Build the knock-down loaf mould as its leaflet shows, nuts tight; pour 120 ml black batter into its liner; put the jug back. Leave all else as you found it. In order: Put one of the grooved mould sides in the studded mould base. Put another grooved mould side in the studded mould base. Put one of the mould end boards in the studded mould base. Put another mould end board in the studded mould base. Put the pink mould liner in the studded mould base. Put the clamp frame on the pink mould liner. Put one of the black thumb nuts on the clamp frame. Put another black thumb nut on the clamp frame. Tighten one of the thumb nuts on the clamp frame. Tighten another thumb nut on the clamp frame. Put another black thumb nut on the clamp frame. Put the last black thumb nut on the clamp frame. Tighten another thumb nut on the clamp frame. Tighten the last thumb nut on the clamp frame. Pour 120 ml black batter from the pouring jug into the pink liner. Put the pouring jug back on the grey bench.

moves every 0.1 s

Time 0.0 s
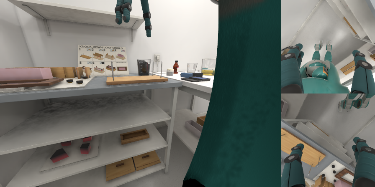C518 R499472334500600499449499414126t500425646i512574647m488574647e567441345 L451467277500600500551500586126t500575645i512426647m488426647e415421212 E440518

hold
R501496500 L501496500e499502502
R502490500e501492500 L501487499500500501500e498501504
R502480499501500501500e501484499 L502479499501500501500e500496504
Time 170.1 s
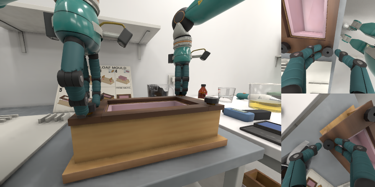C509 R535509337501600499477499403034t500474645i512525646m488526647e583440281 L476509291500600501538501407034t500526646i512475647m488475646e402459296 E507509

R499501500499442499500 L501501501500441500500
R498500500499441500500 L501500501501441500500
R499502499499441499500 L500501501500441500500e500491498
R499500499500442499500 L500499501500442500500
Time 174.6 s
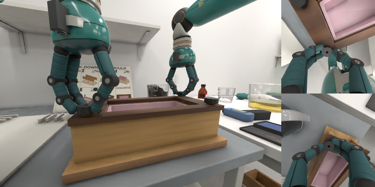C509 R535509338502600501557499418020t500481645i512517646m488520646e585443282 L477509291500600499594500466021t500519645i512481646m488481646e402456295 E507509

R499500500500559501500 L499500500501559500500i500508498m500507498
R499500500500558501500i500497499 L498500501500558499500t500491497
R499500500501558501500e496491498 L498501501499558499500
R499500500501559501500t500506498m500493498 L499501501500559500500t500491497i500507498m500506498
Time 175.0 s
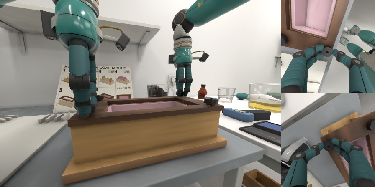C509 R535510337501600499473499404020t500481645i512517646m488520646e583440281 L476510291500600500534500406021t500519645i512481646m488481646e401460296 E507509

R499500500501558501500 L499500501500558500500t500491497
R500500500501558501500i500498499 L499500502500559500500t500492497i500506498m500505498e500506501
R500500500501559501500e495490498 L499501502499559500500
R500500500501559501500 L499501502500559500500
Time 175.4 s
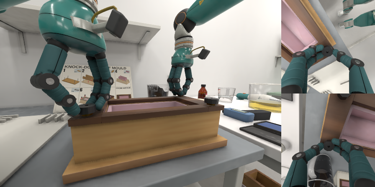C509 R536510337500600499415499448020t500481645i512517646m488520646e582436280 L476509291500600501460500408021t500519645i512481646m488481646e402463296 E507509

R500500500501559501500 L499501502500559499500t500491497
R500500500500559501500 L500500502499558500500t500490497i500507498
R500499500500555501500t500505498m500494498e492487496 L500500502499555500500t500493498i500506499m500504499e501505501
R500499500500535500500t500502500i500499500m500498500 L500501501500535500500t500498499i500502499m500502499
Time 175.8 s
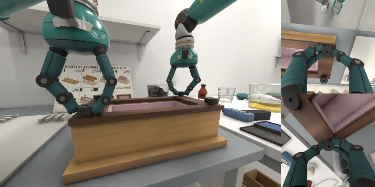C509 R535510337499600499405499532020t500481645i512517646m488520646e579432279 L475510292500600500404500470021t500519645i512480646m488481646e402467297 E507509

Rt500499500i500501500m500501500 L500501501500513500500t500501500i500499500m500499500
R501500500500502500500t500498500i500502500m500502500 Lt500503500i500498500m500498500
Rt500497500i500503500m500503500 L500500500t500504500i500497500m500497500
Rt500496500i500504500m500503500 Li500497500m500496500
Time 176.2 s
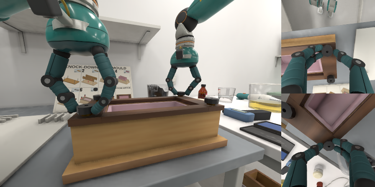C509 R536510336499600499414499551025t500479645i512520646m488523647e579431278 L475510292500600500400500491027t500522645i512478647m488479646e402467297 E507509

R500500500 Lt500503500m500498500
Li500498500m500498500
Rt500498500i500502500 Lt500502500
Ri500502500
R500500500500496500500 L500500500500496500500m500499501
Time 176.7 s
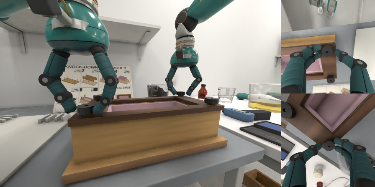C509 R536510336499600499414499550032t500475645i512523646m488525647e579431278 L475510292500600500400500491033t500526645i512475647m488476646e402467297 E507509

R500500501500476500500i500502501 L500500499500476500500
R500500501500454499500 L501500499501454500500
R500500501500444499500t500499500 L501500499501444500500
R500500501499441499500 L501500499500441500500e498489498
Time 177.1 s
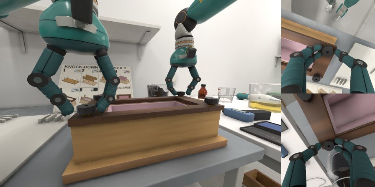C509 R536510337499600499400499497034t500474645i512525647m488525647e581434279 L476510292500600501420501440034t500526645i512475647m488475647e402465297 E507509

R499500501499441499500 L501500499500441500500
R498500501499441499500 L501500500500441500500
R499501501499441499500 L501500500500441500500
R499500501499441500500 L501500500501441500500
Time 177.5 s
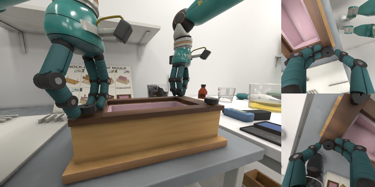C509 R535510337501600499430499428034t500474645i512525647m488525647e582439281 L476510291500600500485500401034t500526645i512475647m488475647e402462296 E507509

R499500501499442500500 L501500500501442501500e500489499
R499500500500442499500 L501500500500441500500
R499500500500442499500 L501500501500441500500
R499501499499442499500e503504500 L501500501500442500500
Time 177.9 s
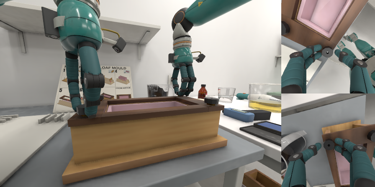C509 R535509337502600500520499402034t500474645i512525647m488525647e584442282 L476510291500600500574500432034t500526645i512475647m488475647e402458296 E507509

R498501499499442499500 L500500501500442501500
R499500499499442499500 L500500501501442501500e499490498
R499500499499441500500 L500500501501441500500
R500500499499441500500 L500499501501441500500
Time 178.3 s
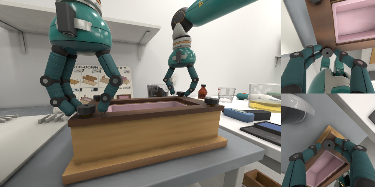C509 R534510337502600501588499453034t500474645i512525647m488525647e585445282 L477510292499600500599500512034t500526645i512475647m488475647e402455295 E507509

R500501498499442499500 L500500501500442500500
R500500499500442499500 L500500501500442500500e498490497
R500500499500441500500 L499500501500441500500
R501500499499442500500 L499500501500442501500
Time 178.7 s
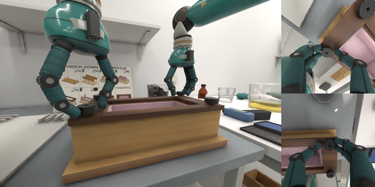C509 R534510337500600502593499537034t500474645i512525647m488525647e588448282 L476509292500600500555500584034t500526645i512475647m488475647e401451294 E507509

R501499499499442499500e502503500 L499500501500441501500
R501501499499441499500 L498500500500441500500
R500500499499442499500 L498499499501442500500
R501501500499442499500 L499500499500442501500e499491497
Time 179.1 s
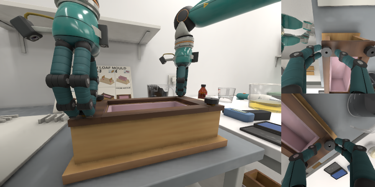C509 R535510336499600501532499595034t500473645i512525647m488525647e589451282 L476510292500600500471500596034t500526645i512475647m488475647e401448292 E507509

R501500501499442500500 L500500500500442500500
R501500501499445500500 L500500500500445500500
R501500500500465500500 L499500500500465500500
hold
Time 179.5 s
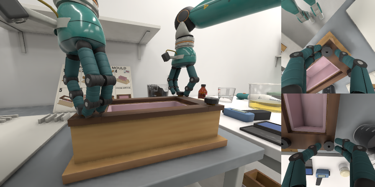C509 R535509336498600500464499593034t500474645i512525647m488525647e590453283 L476510292500600500416501555034t500526645i512475647m488475647e400445291 E507509

R500500500500498500500
hold
hold
Rt500504500i500495500m500495500 Lt500497501i500504500m500505500
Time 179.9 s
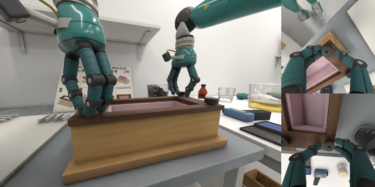C509 R535510336498600500459499591034t500474645i512525647m488525647e590453283 L476510292501600500414501551034t500526645i512475647m488475647e400445291 E507509

Rm500494500 Lt500496501i500505500
Rt500504501i500494500m500494500 Lt500496500i500505500m500506500
Rt500504501m500499500 Lt500498499i500501499m500502499
Rt500504499i500497499m500495498 Lt500493497i500505498m500506498
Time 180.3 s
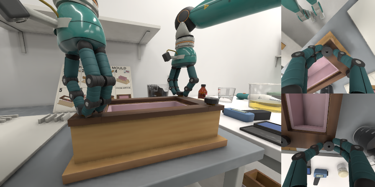C509 R535510336498600500459499591024t500479646i512519647m488521647e589453283 L476510292501600500414501551025t500521645i512478646m488480647e400446291 E507509

Rt500508497i500494498m500491497 Lt500487495i500510496m500510496
Rt500501500i500499500m500497500 Lt500485494i500513496m500513495
Rm500498499 Lt500486495i500513496m500513496
Rt500504499i500498500m500496499 Lt500486495i500514496m500513496
Rt500507498i500495499m500494498
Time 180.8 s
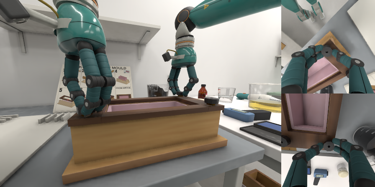C509 R535510336498600500459499591022t500480646i512519647m488520647e589453283 L476510292501600500414501551020t500518644i512480646m488482646e400446291 E507509

R500500499500504500500t500505498i500496498m500495498 L500500500500504500500t500487495i500513496m500512496
R500500499501524500500i500497499m500495499e500494499 L500500500500524500500t500488496i500512497m500511497
R499500499501546500500t500503499 L500500501500546500500t500490496i500511497m500510497
R499500499500556501500 L501500501500556500500i500510497m500509497e502505503
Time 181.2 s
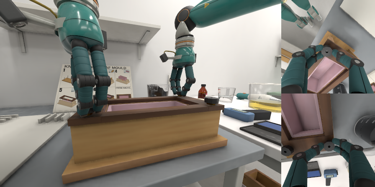C509 R535509336499600501483499598021t500481645i512518646m488521647e589451283 L476509292501600499429501570020t500518644i512480646m488482646e400447292 E507509

R499500500500558501500m500494498 L501501500500558500500t500491497
R499500500501559501500m500494498 L501501500500558500500t500492497i500509497m500508497
R499501499501559500500 L500500500500559500500t500493497
R499500499500558500500t500502499m500495499e496492500 L500500500500559500500t500493498e501506502
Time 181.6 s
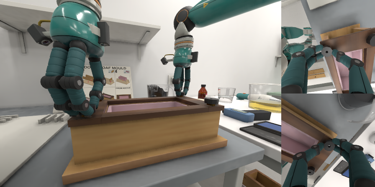C509 R535510337500600502572498570021t500481645i512519647m488521647e588450282 L477510292500600499518501598020t500518644i512480646m488481646e401450293 E507509

R498500500500558501500 L500501500500559500500
R499500500501559501500 L499500500500558500500
R499500500501559501500m500494498e496492499 L499500500500558500500
R498500500500559501500t500504499i500496499m500494498 L499501500500559500500i500508498
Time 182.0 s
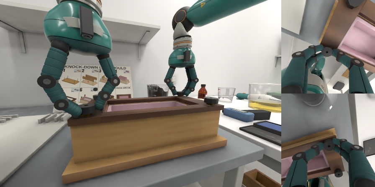C509 R534510337501600502599499490022t500481645i512519647m488521647e586446282 L477510292499600500587501550020t500518645i512480646m488481646e402453295 E507509

R498500500500558501500 L499501500500559500500m500507498e500507502
R499500500501558501500t500505499i500495499 L499501500500559500500i500507498
R499500501501559501500 L499501500500559500500t500493497
R499500501500559501500i500496499e494491499 L499501501499558500500e499506501
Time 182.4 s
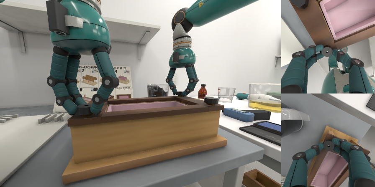C509 R535510337502600501566499425021t500481645i512518647m488520647e585444282 L477510291499600501597501476020t500518645i512480646m488482646e402457296 E507509

R499500501500559501500t500504499i500497499m500496499 L499501501499559500500
R499500500501558501500t500503499 L499500501500559499500
R500500500501558501500i500498499m500497499 L499501501500558499500t500491497i500507498
R500500500501559501500t500503499 L499501501499559500500i500508498m500507498e500507501
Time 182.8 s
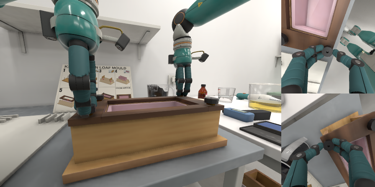C509 R535510337501600499474499403021t500480646i512518647m488520647e583441282 L476510291500600501535501406021t500519644i512481646m488482646e401460296 E507509

R500500500500559501500t500503499 L499501501499559500500t500490497
R500500500500559501500e495488496 L499501501499559499500
R501500500501559501500t500504499 L499501501500559499500
R501499499501559500500t500505498i500497499m500497499 L499501501500559500500
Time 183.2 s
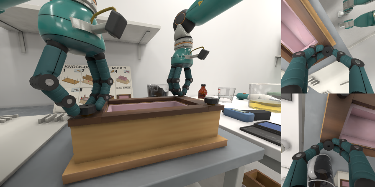C509 R535510337500600498414499449022t500480646i512518646m488520646e581436280 L475510291500600500461501408020t500519645i512481646m488483646e401463296 E507509

R501500499501558501500m500496499 L500501502500559500500e501506501
R500500499501558501500 L500501502499559500500t500492497i500507498m500506498
R500499499500554501500t500504499m500497499 L500501501499554500500t500494498i500505499m500504499
R500500499500535501500t500501500i500499500m500499500 L500501501500535500500t500498500i500502500m500501500
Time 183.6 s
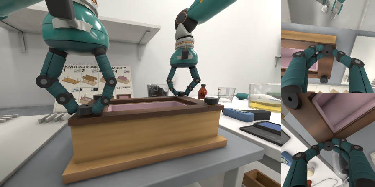C509 R535510337499600499408499540021t500481645i512518646m488520647e580432279 L475510292501600500402501479021t500519645i512480646m488482646e402467297 E507509

R500500500500513500500t500499500i500501500m500501500 L500501500500513500500t500501500i500499500m500499500
Rt500498500i500502500m500502500 Lt500502500i500498500m500498500
Rt500496500i500504500m500503500 Lt500503500i500497500m500497500
Rt500495500i500505500m500504500 Lt500504500i500496500m500496500
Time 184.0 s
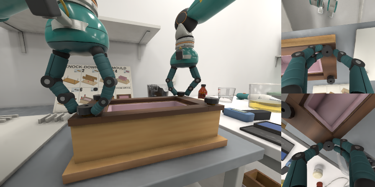C509 R535510337499600499414499550026t500478645i512520646m488522647e579432279 L475510292501600500400501491025t500521645i512478647m488480646e402467297 E507509

Ri500505500 L500500500t500503500
Lm500497500
R500500500500496500500t500499500 L500500500500496500500t500501500
R500499500500476500500t500499500 L500499499500476500500t500502500m500498500
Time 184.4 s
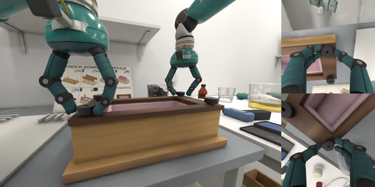C509 R535510337499600499412499548033t500474645i512525646m488525647e580432279 L475510292501600500401501489032t500524645i512475647m488476646e402467297 E507509

R500499501500454499500 L500499499500454501500e500491499
R500500501499444499500 L501499499501444501500
R500500501499442499500 L501500499501442500500
R500501501499442499500 L501501499500441500500e499491499
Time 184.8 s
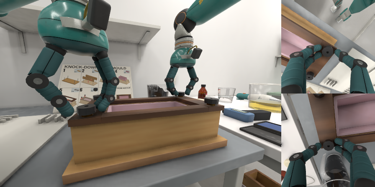C509 R535510337500600498403499475034t500474645i512525646m488525647e581436280 L476510291500600501436500424034t500526645i512475647m488475646e402464296 E507509

R499500501500442499500 L501500499500441500500
R499500501500442500500e502507503 L501499500501442500500
R499500501499441499500 L501499500501442500500
R498500501499441499500 L501500500500441500500
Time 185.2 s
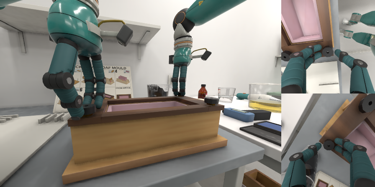C509 R535509337501600499447499415034t500474645i512525646m488525647e583439281 L476510291500600501506501400034t500526645i512475647m488475646e402460296 E507509

R498501500499441499500 L501501501500441500500
R499500500500441499500 L501500501500441500500e502492499
R499501499499442499500 L501500501501441500500
R499500499499442499500e503506501 L500500501501442501500
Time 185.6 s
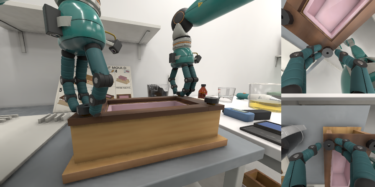C509 R535510337502600500541499409034t500474645i512525646m488525647e584443282 L477510292500600500586501449034t500526645i512475647m488475646e402457296 E507509

R499499499499441500500 L500500501500441500500
R499500499499442500500 L500500501500441500500e499490497
R499501499499442499500 L500500501500442500500
R500500499500441499500 L500499501501442500500
